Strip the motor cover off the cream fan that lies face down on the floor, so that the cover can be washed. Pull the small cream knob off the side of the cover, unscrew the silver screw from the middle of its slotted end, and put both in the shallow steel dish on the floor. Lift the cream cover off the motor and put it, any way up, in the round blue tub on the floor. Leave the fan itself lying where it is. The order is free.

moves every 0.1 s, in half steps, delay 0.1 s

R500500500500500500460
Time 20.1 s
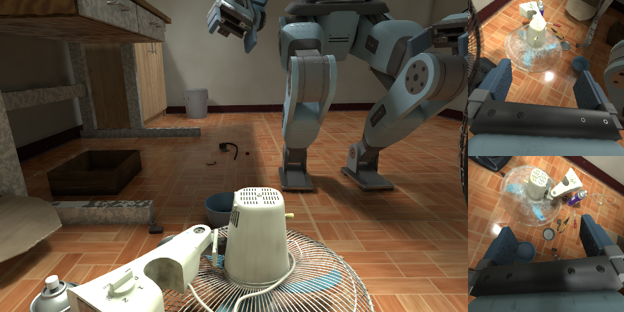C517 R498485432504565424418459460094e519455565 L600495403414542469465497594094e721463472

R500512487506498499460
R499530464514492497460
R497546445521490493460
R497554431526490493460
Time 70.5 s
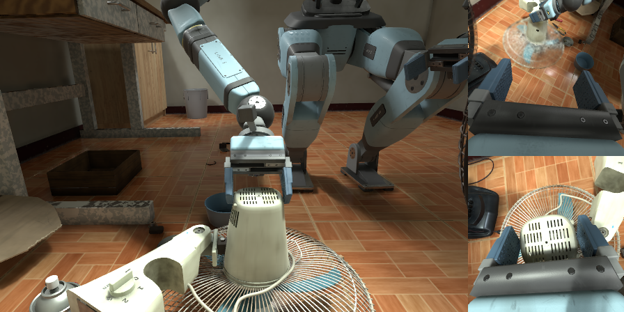C517 R508554357498565424400499503086e464463457 L600507403414542469465497594094e721475472

hold
hold
R503494501499500498510
R501500502
R501508502 L500500500
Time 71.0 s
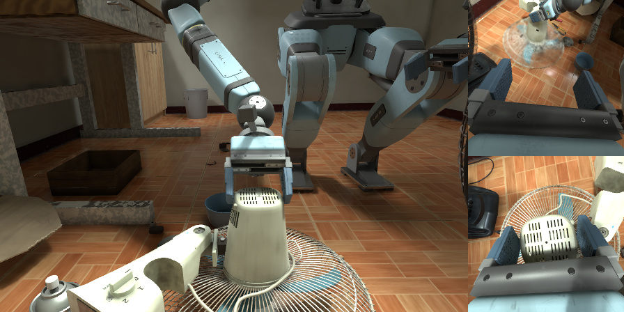C517 R508554357498565424400499502094e464463457 L600507403414542469465497594094e721475472

R496522505
R497522504500500500500
R498516501
R500510500
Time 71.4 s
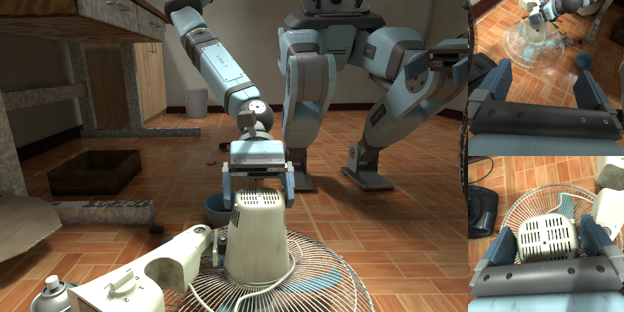C517 R508558357498564424400500502094e467465458 L600507403414542469465497594094e721475472

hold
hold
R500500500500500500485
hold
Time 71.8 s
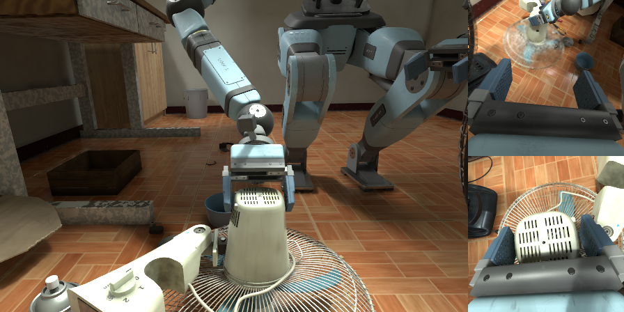C517 R508558357498565424400500502094e467465458 L600507403414542469465497594094e721475472

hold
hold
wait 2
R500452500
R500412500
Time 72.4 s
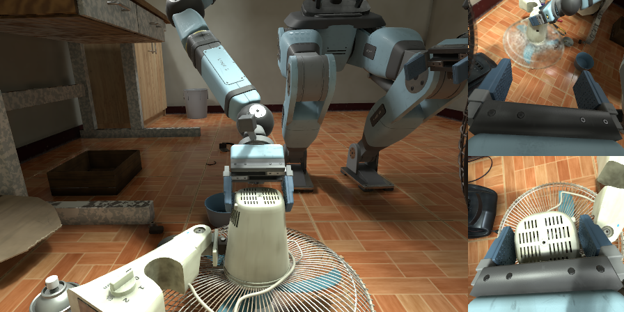C517 R508555357498564424400500502091e464463458 L599507403414542470465497594094e721475472

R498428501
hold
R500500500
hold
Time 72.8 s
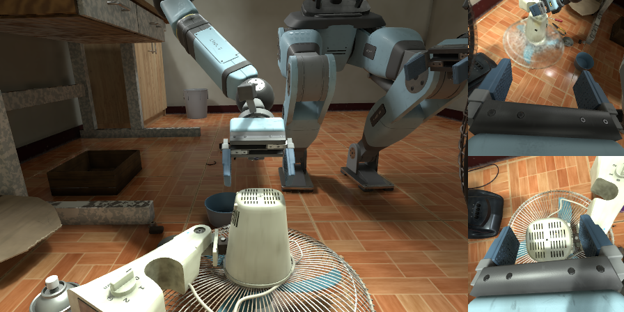C517 R508546357498565424400500502092e459459458 L600507403414542469465497594094e721475472

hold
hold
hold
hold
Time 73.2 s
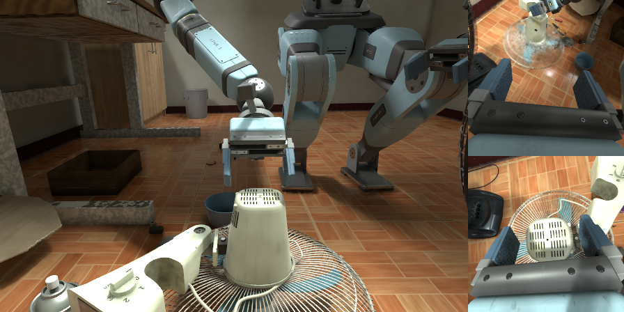C517 R508546357498565424400500502091e459458458 L600507403414542469465497594094e721475472

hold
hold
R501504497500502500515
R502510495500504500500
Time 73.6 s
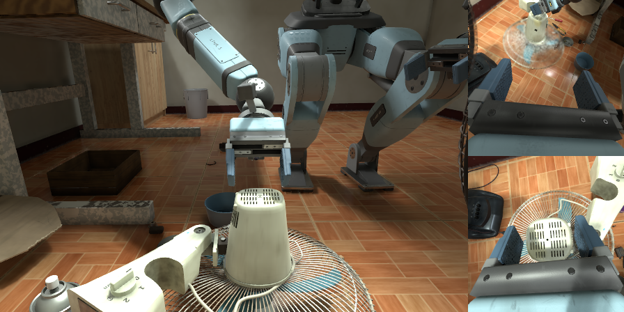C517 R508546357498564424400500503085e459459457 L600507403414542469465497594094e721475472

R502520495500506500500
R500530496500506500500
R501534497
R502532499
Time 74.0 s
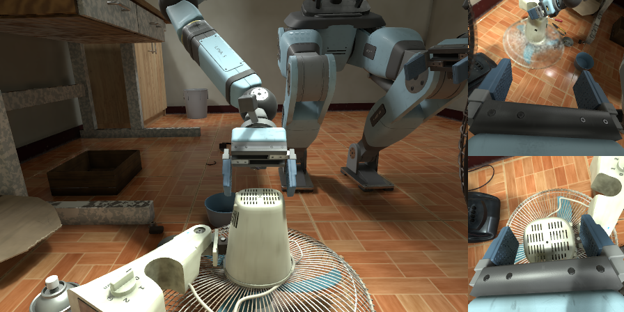C517 R508552356495565424400500506094e464463457 L600507403414542469465497594094e721475472

R500524500
R500518500
hold
hold
